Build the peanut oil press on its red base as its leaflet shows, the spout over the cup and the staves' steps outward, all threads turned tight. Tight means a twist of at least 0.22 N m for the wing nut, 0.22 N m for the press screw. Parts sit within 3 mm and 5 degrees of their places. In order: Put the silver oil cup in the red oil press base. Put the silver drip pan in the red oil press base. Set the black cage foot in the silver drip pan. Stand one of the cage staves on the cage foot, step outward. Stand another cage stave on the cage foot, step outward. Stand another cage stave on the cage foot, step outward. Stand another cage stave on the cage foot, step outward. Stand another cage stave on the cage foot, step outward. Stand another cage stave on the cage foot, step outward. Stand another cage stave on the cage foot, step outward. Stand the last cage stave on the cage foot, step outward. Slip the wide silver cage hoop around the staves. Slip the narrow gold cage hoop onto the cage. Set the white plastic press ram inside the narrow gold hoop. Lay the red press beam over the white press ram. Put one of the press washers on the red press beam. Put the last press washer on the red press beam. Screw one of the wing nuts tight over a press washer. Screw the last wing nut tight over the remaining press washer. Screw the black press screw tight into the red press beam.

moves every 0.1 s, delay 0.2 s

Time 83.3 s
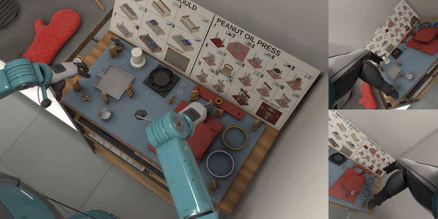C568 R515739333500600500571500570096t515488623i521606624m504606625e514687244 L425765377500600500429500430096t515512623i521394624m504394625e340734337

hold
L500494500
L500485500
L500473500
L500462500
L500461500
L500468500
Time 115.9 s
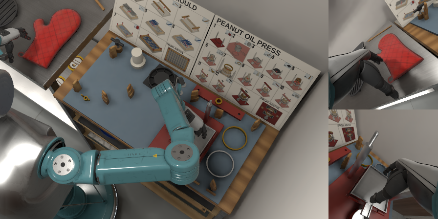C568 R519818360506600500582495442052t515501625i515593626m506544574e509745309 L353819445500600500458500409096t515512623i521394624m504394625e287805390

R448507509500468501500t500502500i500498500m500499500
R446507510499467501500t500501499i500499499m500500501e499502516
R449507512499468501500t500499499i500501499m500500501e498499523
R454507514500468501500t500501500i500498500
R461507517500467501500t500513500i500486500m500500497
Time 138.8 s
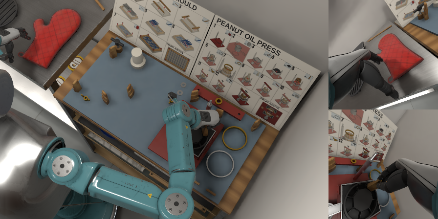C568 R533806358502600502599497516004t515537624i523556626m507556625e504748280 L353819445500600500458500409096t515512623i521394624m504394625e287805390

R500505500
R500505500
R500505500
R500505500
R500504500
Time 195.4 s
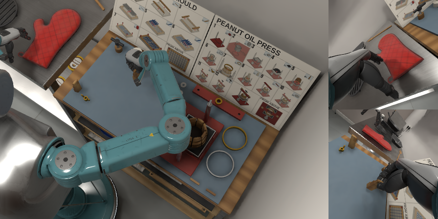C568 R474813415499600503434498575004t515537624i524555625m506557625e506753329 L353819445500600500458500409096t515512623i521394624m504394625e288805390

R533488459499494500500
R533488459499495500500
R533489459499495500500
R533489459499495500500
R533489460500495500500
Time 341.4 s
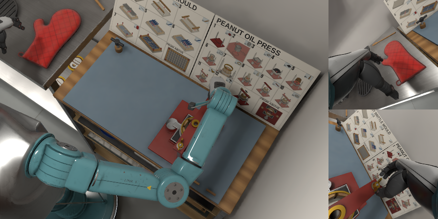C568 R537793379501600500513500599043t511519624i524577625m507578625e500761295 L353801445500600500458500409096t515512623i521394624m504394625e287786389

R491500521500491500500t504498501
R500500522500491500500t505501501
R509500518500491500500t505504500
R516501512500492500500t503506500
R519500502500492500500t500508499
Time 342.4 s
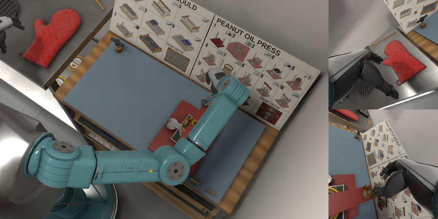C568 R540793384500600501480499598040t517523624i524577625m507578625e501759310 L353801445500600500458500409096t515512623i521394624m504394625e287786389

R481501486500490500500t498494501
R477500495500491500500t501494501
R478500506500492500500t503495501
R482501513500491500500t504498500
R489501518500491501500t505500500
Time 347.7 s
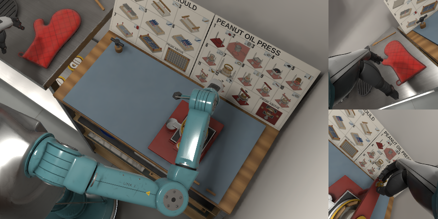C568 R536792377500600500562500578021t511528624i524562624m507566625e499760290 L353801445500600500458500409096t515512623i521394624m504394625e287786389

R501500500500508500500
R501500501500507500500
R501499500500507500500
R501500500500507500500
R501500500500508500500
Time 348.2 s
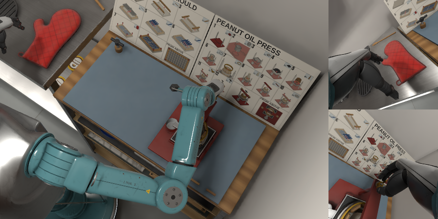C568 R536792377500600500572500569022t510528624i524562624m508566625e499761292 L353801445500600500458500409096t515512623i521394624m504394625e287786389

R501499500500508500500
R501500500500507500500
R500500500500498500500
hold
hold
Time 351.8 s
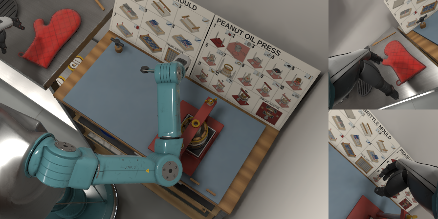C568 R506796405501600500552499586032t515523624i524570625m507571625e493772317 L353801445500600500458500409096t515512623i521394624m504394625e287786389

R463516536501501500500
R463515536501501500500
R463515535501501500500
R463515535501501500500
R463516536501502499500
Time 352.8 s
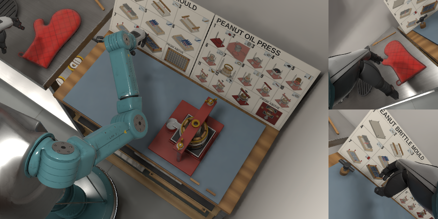C568 R467813444501600501556499583032t515523624i524570625m507571625e464777353 L353801445500600500458500409096t515512623i521394624m504394625e287786389

R466515532e469481529
R474515524501501499500e478480523
R485514515e486484515
R494511507e494491507
R499506503e499496503
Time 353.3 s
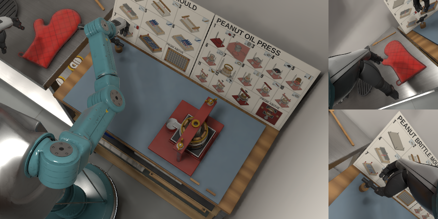C568 R450821459502600502558498581032t515523624i524570625m507571625e449768367 L353801445500600500458500409096t515512623i521394624m504394625e287786389

R500503500e501499500
R500501500
hold
hold
hold
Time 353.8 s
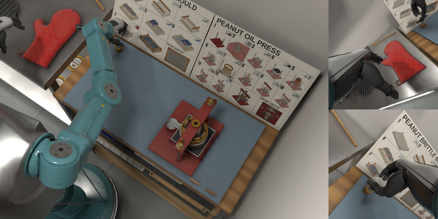C568 R449823460502600502558497581032t515523624i524570625m507571625e449767368 L353801445500600500458500409096t515512623i521394624m504394625e287786389

R498505498500499501500
R496509497500498501500
R497513497e502501499
R499514499e502497502
R501510500e501496502
R500506500e500497502
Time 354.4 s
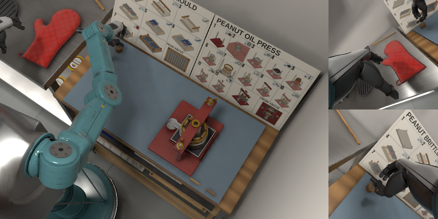C568 R448828459501600502557498582032t515523624i524570625m507571625e449768367 L353801445500600500458500409096t515512623i521394624m504394625e287786389

R500502500e500498501
hold
hold
Rt500506500i500496500m500495500
hold
Ri500496500
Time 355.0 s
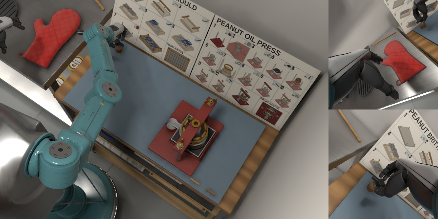C568 R448829460501600502557498582030t515524624i524570625m507570625e449767368 L353801445500600500458500409096t515512623i521394624m504394625e287786389

Rt500504500i500496500m500495500
Rt500504500i500496500
Rt500504500i500496500m500495500
Rt500502500i500496500m500495500
Rt500499500i500496500m500501500
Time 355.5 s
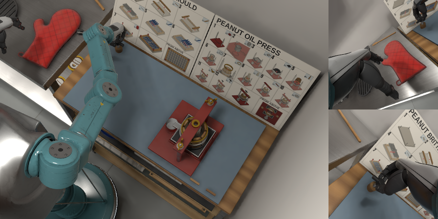C568 R448829460501600502557498582017t516531625i524563625m507563625e449767368 L353801445500600500458500409096t515512623i521394624m504394625e287786389

Rt500505499i500499500m500499499
Rt501512497i499498499m500496498
Rt501516495i499496498m499493497
Rt501511496m499494498
Rt500511497i499494498
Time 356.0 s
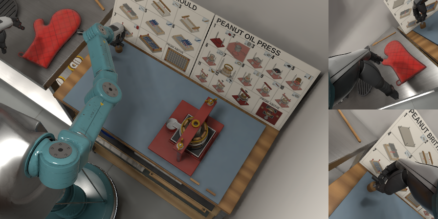C568 R448829460501600502557498582015t516533624i524562625m507562625e449767368 L353801445500600500458500409096t515512623i521394624m504394625e287786389

Rt500510497
hold
hold
R500496500
R500491500
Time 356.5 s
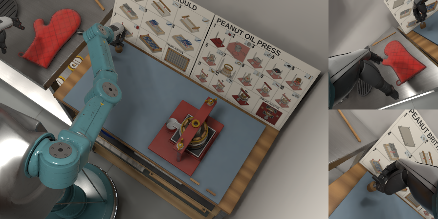C568 R448829459501600502557498582014t515532624i524562625m506562625e449767368 L353801445500600500458500409096t515512623i521394624m504394625e287786389

R501482500e513493500
R502474498e519491499
R507465491500499500500t501512497m500493498
R513461482499497500500t501514496i499493498m500493497
R521465471499496500500t501515495m500492497
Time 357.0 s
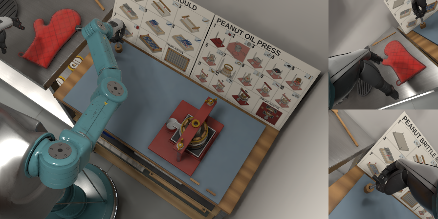C568 R449819458501600503556497583014t515532624i524562625m506561625e457765366 L353801445500600500458500409096t515512623i521394624m504394625e287786389

R527473464500495501500
R530480459500494501500i499493498
R531482457499493500500
R532483457499494500500
R532484457499494500500
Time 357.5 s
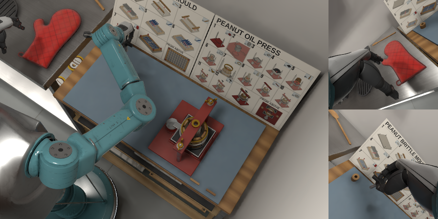C568 R463804439501600503548497588014t516533624i524562625m506561625e481765349 L353801445500600500458500409096t515512623i521394624m504394625e287786389

R532484457499494500500
R532484457499494500500
R532484457499494501500
R532483458500493501500
R531483458500493500500
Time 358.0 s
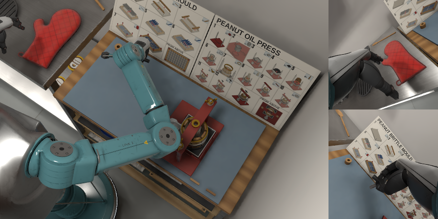C568 R480796417501600502538498593014t516533624i524562625m506561625e497761326 L353801445500600500458500409096t515512623i521394624m504394625e287786389

R531483457499494500500
R532483457499494500500
R532483457500494500500
R532483458500494500500
R531483458500494501500
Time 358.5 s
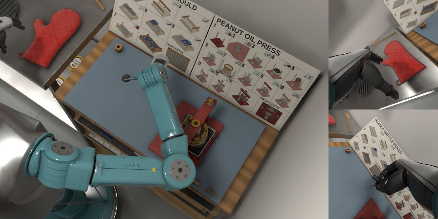C568 R496787394501600503526497596014t516533624i524562625m506561625e505747298 L353801445500600500458500409096t515512623i521394624m504394625e287786389

R531483458500494501500
R531484458499494500500
R532484458499494500500
R531484458500494500500
R528485461500495500500e485473476
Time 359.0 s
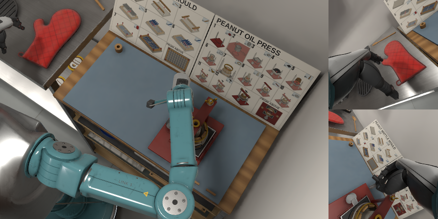C568 R513779372500600502515498599014t516533624i524562625m506561625e502724275 L353801445500600500458500409096t515512623i521394624m504394625e287786389

R524489467500495500500
R517500477
R510509487499498500500
R504511494
R501507498
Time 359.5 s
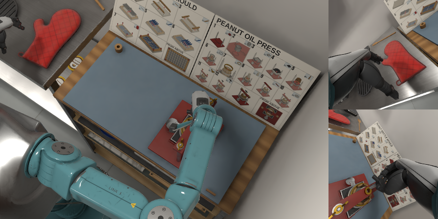C568 R524776357500600503508497600014t516533624i524562625m506561625e496715267 L353801445500600500458500409096t515512623i521394624m504394625e287786389

R499504500
hold
hold
hold
R500500500501500500500
R499502499502500499500
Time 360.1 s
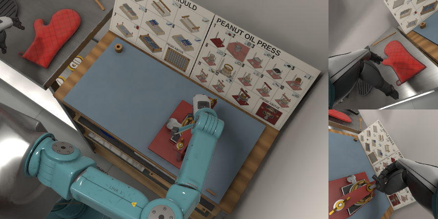C568 R524778356500600502508498600014t516533624i524562625m506561625e496715267 L353801445500600500458500409096t515512623i521394624m504394625e287786389

R498502499502500499500
R498502500
R500502500
R500503500
R500503500
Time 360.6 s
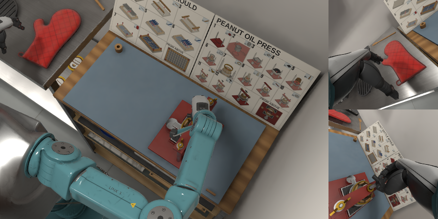C568 R523779356501600504508496600014t516533624i524562625m506561625e496715266 L353801445500600500458500409096t515512623i521394624m504394625e287786389

R500504500
R500504500
R500504500
R500504500
R500504500
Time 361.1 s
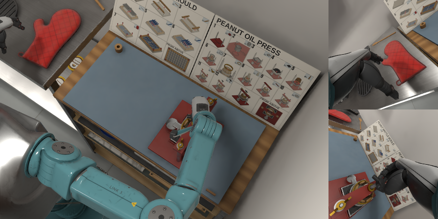C568 R523781356501600504508496600014t516533624i524562625m506561625e496715267 L353801445500600500458500409096t515512623i521394624m504394625e287786389

R500503500
hold
R500500500
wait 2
Rt501515496i498493498m500491496
hold
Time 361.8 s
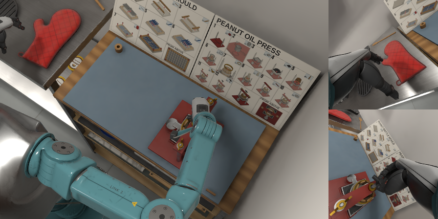C568 R523782356501600504508496600014t515532624i523561625m506561625e496716267 L353801445500600500458500409096t515512623i521394624m504394625e287786389

hold
R499500501t501514496m500492497
Rt500507498i500497499m500496498
R498501502t500500499i501500500m499500500
R497501504499500500500t500499500i500501500m500501500
R496501505t500499500i500502500m500502500
R496501506499500500500t501499500i500503500m500503500
R496501507498500500500t501499499i500504500m500504500
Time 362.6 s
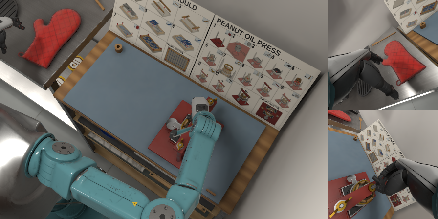C568 R523782357501600503508497600018t514529625i524562625m506562625e497716268 L353801445500600500458500409096t515512623i521394624m504394625e287786389

R495501508498500501500t501494499i500509500m500509500
R494501509498500501500t501489499i500514500m500513500
R492500511t501482499i500517500m500516500
R489501514t501482499i500513500m500513500
R493500520t500492500
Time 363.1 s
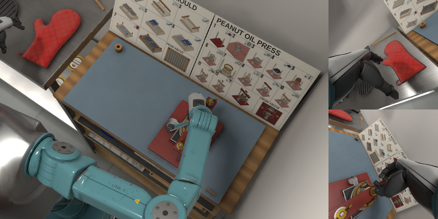C568 R520783361500600500508500600041t515518624i524574625m506574625e499719271 L353801445500600500458500409096t515512623i521394624m504394625e287786389

R499500524500499500500t499500500
R509500524t499506501
R518501520500499499500t499507501
R524500510500499499500t499507500
R527500498500499500500t498506500
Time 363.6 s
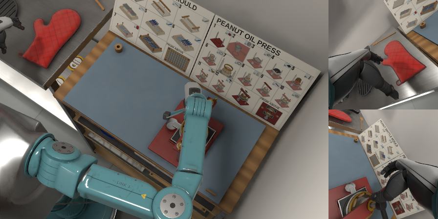C568 R520783371500600500507500600064t516505624i524584625m506584625e503729279 L353801445500600500458500409096t515512623i521394624m504394625e287786389

R524500487500499500500t497504500
R517501479
R506502474500499499500
R496502473500499500500t497497500
R485502477500498500500t498495500
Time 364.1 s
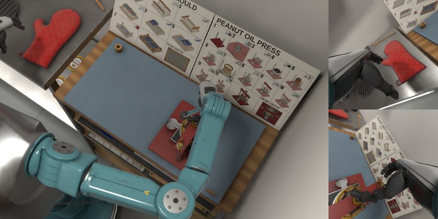C568 R531783366501600500506500600054t515515625i524584625m506584625e502726277 L353801445500600500458500409096t515512623i521394624m504394625e287786389

R477501484t499494500
R473501495t501493500
R473501506500499501500t503494500
R479500517t504496500
R487500524t505499500
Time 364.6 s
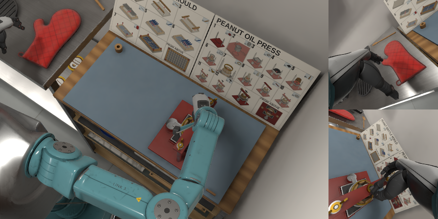C568 R520784360501600500503500600061t511508624i524584625m506584625e499717271 L353801445500600500458500409096t515512623i521394624m504394625e287786389

R497500526500499500500
R508500526t504503500
R518500520t502505500
R525501511500499500500t500506500
R527500499t498507500
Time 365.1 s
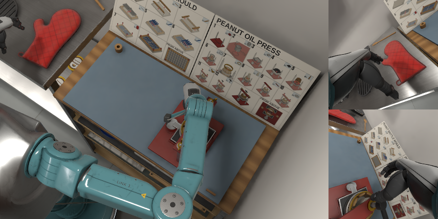C568 R519784371500600500502500600065t518504624i524584625m506584625e503729279 L353801445500600500458500409096t515512623i521394624m504394625e287786389

R525500489t497506500
R517501480500499499500t496503500
R508501474t495500500
R497501473500499500500t495497500
R487502476t496495500
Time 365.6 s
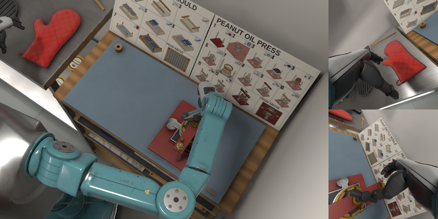C568 R530784367500600500500500600055t517514624i524584625m506584625e503727278 L353801445500600500458500409096t515512623i521394624m504394625e287786389

R478502484500499500500t498494500
R472501493500498500500t501494500
R473501505t503494500
R477501515
R486501524t505498501
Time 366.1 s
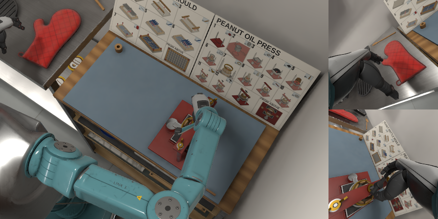C568 R521785359501600500498500600060t511509624i524584625m506584625e499717271 L353801445500600500458500409096t515512623i521394624m504394625e287786389

R496500527500499500500t505501501
R508500526t504504501
R517500521500499500500t503506500
R524500511t501507500
R527500501500499500500t499507500
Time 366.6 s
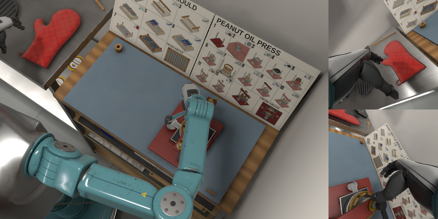C568 R518785371500600500497500600065t517504625i524584625m506584625e503729279 L353801445500600500458500409096t515512623i521394624m504394625e287786389

R525500490t496506500
R519500481t495503500
R509501474500499499500t494500500
R499502472t495497500
R488502476500498500500t496495500
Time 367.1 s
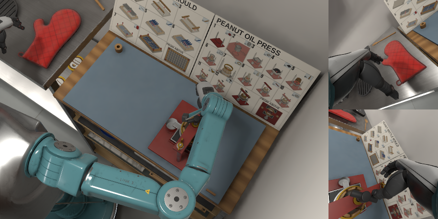C568 R530785368500600500496500600054t517515624i524584625m506584625e503728278 L353801445500600500458500409096t515512623i521394624m504394625e287786389

R478502482t499494500
R473501493t501493500
R472501503500499501500t503494500
R477501514t504496500
R484500523t505499500
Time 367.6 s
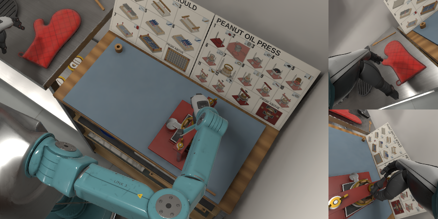C568 R521786359501600500494500600060t511509624i524584625m506584625e499716272 L353801445500600500458500409096t515512623i521394624m504394625e287786389

R495500527t505501500
R506500526500499500500t504503500
R517500521t502505500
R524500514t500506500
R527500502500499499500t498507500
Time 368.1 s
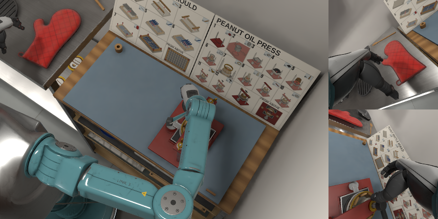C568 R518786371500600500492500600065t518504624i524584625m506584625e503730280 L353801445500600500458500409096t515512623i521394624m504394625e287786389

R525501491
R519501481500499500500t496503500
R511501475500499500500t495500500
R500501473500498500500t495497500
R489501475t496495501
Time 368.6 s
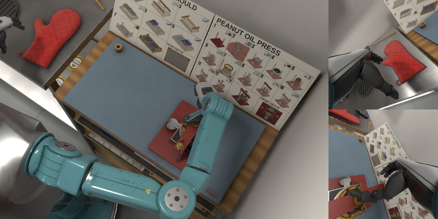C568 R529786368500600500491500600055t518514624i524584625m506584625e503729279 L353801445500600500458500409096t515512623i521394624m504394625e287786389

R479501482t498494501
R474502490t501494500
R477502499t503495500
R485501506
R499499504t505499500
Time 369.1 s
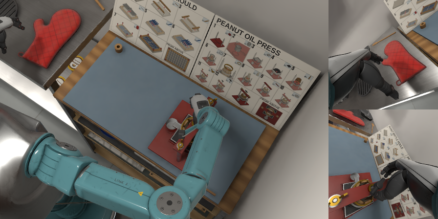C568 R521787359500600500489500599060t511509624i524584625m506584625e499715273 L353801445500600500458500409096t515512623i521394624m504394625e287786389

R509499498
R510499496t504501500
Rt501502500
Rt499502500
Rt499502500
